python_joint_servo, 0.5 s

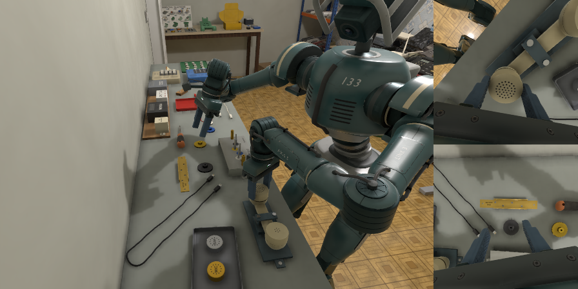R joints 47 48 -31 127 -120 113 54, 429 -246 177, 35 -2 -94, -5 -100 0, 60. L joints 78 20 -88 112 79 -92 17, 353 19 76, 0 0 -100, 96 27 0, 57. Torso joints 365. Base. Camera 741 518 629, -38 -76 -53, -89 45 -1
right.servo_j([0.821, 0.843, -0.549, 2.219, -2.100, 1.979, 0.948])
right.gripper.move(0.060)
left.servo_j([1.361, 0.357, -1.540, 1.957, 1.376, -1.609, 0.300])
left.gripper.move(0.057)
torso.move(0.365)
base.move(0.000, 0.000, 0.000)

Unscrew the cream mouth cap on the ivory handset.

right.servo_j([0.815, 0.845, -0.550, 2.220, -2.104, 1.974, 0.946])
left.servo_j([1.285, 0.343, -1.461, 1.951, 1.326, -1.689, 1.418])
left.gripper.move(0.047)
torso.move(0.366)
